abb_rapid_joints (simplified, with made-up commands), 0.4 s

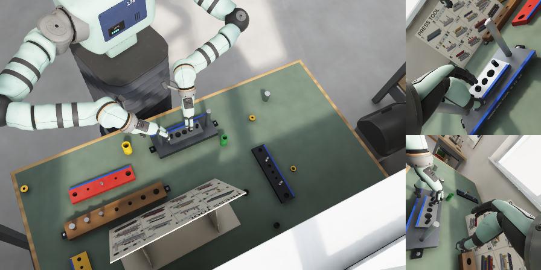R joints 69 81 -72 126 75 -42 49, 447 -178 199, 9 15 -99, 79 59 16, 69, tips 12 -2 104, 20 80 106, 6 81 105. L joints 66 35 -79 112 52 -80 94, 422 -13 72, 3 -2 -100, -88 48 -4, 38, tips 13 -16 104, 20 -63 105, 6 -71 109. Torso joints 325. Base. Camera 896 -439 1229, -30 33 -89, 68 73 4
T_ROB_R: MoveAbsJ [68.8,81.2,-71.8,125.9,74.6,-41.8,49.3], v10, fine, tool0;
T_ROB_R: g_MoveTo 69.3;
T_ROB_R: Set_thumb [12.5,-1.6,104.4];
T_ROB_R: Set_index [20.5,80.2,105.6];
T_ROB_R: Set_middle [5.7,80.5,105.3];
T_ROB_L: MoveAbsJ [65.5,34.9,-79.1,112.2,52.0,-80.2,94.2], v10, fine, tool0;
T_ROB_L: g_MoveTo 38.5;
T_ROB_L: Set_thumb [12.7,-15.5,104.1];
T_ROB_L: Set_index [20.2,-62.6,105.1];
T_ROB_L: Set_middle [6.4,-70.6,109.1];
Set_torso [324.9];
Set_base [0.0,0.0,0.0];

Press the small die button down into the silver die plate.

T_ROB_R: MoveAbsJ [68.7,81.2,-71.8,125.8,74.6,-41.7,49.3], v10, fine, tool0;
T_ROB_R: g_MoveTo 69.5;
T_ROB_R: Set_index [20.5,80.6,105.5];
T_ROB_R: Set_middle [5.7,81.1,105.3];
T_ROB_L: MoveAbsJ [65.6,34.8,-79.1,112.2,52.2,-80.2,94.2], v10, fine, tool0;
T_ROB_L: g_MoveTo 35.1;
T_ROB_L: Set_thumb [12.8,-15.4,104.6];
T_ROB_L: Set_index [20.2,-63.5,106.0];
T_ROB_L: Set_middle [5.6,-64.2,105.7];
